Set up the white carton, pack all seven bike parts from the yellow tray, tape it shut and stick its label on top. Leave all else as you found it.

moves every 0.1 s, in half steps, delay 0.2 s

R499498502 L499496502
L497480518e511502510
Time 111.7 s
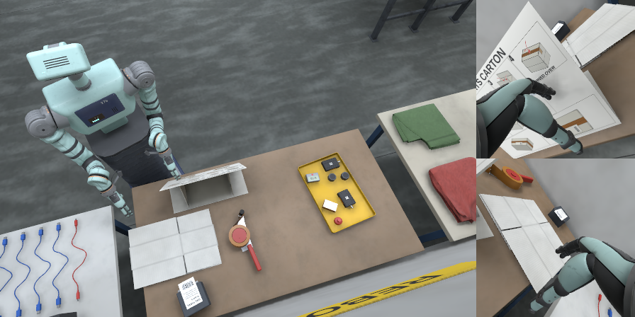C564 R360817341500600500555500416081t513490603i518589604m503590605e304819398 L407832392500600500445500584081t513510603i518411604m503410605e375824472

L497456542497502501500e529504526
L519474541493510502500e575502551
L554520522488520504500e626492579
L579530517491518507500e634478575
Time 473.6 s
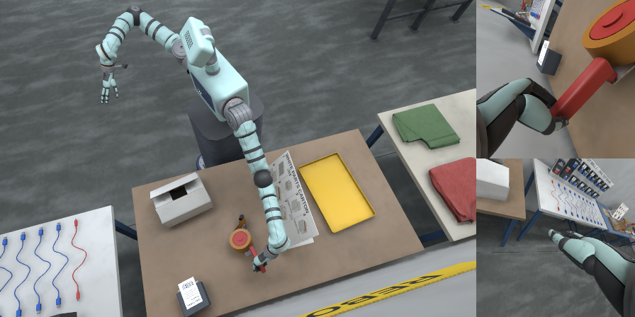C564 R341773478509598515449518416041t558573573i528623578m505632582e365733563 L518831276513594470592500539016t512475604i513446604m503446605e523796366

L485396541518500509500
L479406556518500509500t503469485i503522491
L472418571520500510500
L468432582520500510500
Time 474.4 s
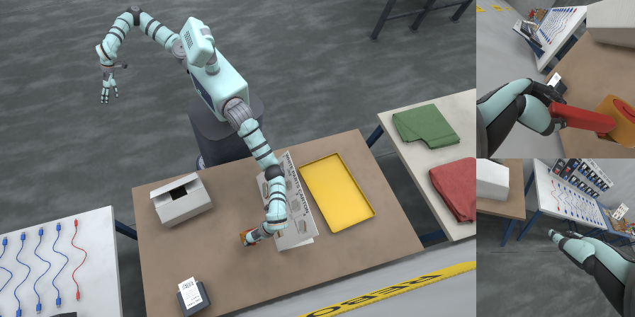C564 R341773478509598515450518416041t558573573i528623578m505632582e365733563 L506798303503600494592499540016t506474603i521449605m503444605e538792373

L460410521507504505500i497519491
L439422499503508503500
L414438490501514503500e462448452
L404444488502514501500t507468484i502521490m502511495
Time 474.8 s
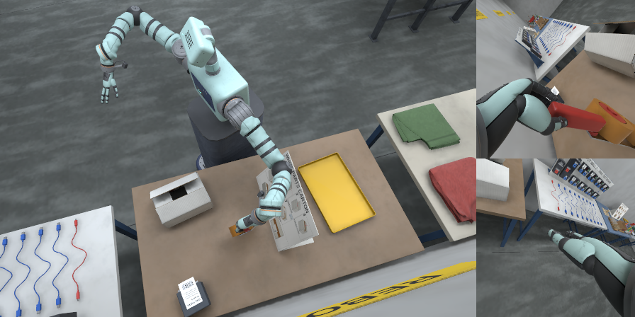C564 R341773478509598515449518416041t558573573i528623578m505632582e365733562 L496782309501600500593500536016t511475604i515446605m502447605e541781369

L401446491499514502500
L403446498499514502500i504522491m501507498
L404444505499514502500e445450465
L404442511499514504500t500468484
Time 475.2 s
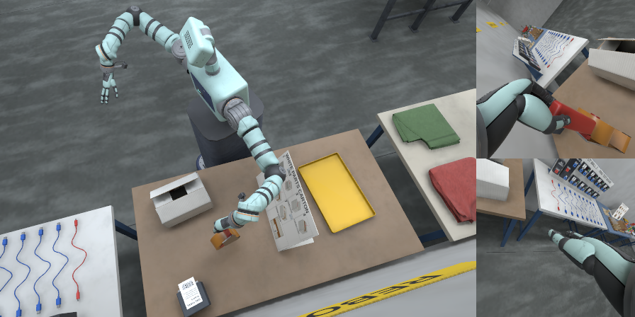C564 R341773477509598515450518416041t558573573i528623578m505632582e365733563 L474772306501600501597498526015t516475604i513446604m503449603e530768359

L403440515499514504500
L406440518499512504500
L408440523499512504500t499469485i504524490m501508496e424468476
L409438528499514502500
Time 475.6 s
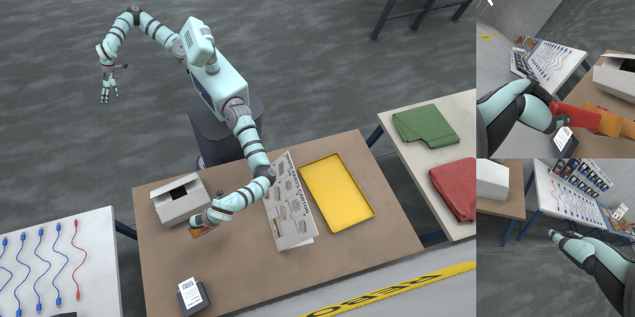C564 R341773478509598515449518416041t558573573i528623578m505632582e366733563 L453760308501600501599499516015t516474604i513445605m502449604e517757353

L409436532499514502500
L411436539499512504500t499469485i502523489
L413436545499512504500
L416438548499514502500
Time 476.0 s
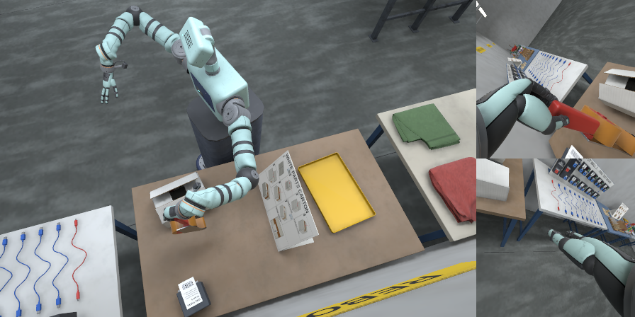C564 R341773478509598515450518416041t558573573i528623578m505632582e366733563 L432748314501600500600499507016t513475604i515445605m503447605e499749349

R502496501496500499500 L418438553499514502500
R507488486486506491500 L421440558499512502500
R513480471477510483500 L424444561499512502500
R516478463473512481500 L427446565501514503500
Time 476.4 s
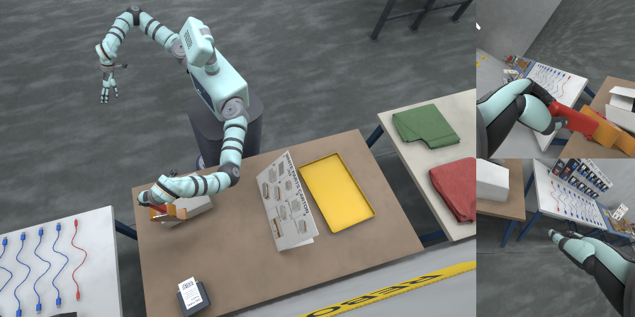C564 R341772476513599511448516416041t558573573i528623578m505632582e366733563 L414735325501600500600499497016t511475604i513446604m502447604e481741350

R516478461471512481500 L429448570501514503500
R516478463471512481500 L434452576499512502500e431470532
R516478463472512479500 L438456581499512502500e432474534
R516478463472512479500 L440464587499514502500
